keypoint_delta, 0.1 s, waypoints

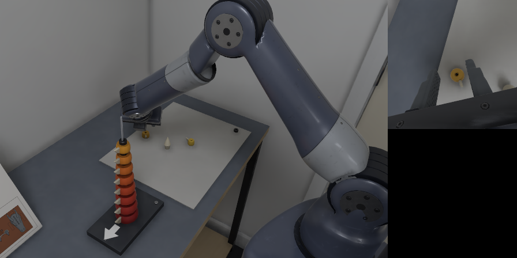R -101 597 817, 2 75 66, 100 1 -4, 41. Base. Camera 661, 5 60 80, 100 -8 0

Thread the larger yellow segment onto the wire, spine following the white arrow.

R500511503500499500500499500 B500501500
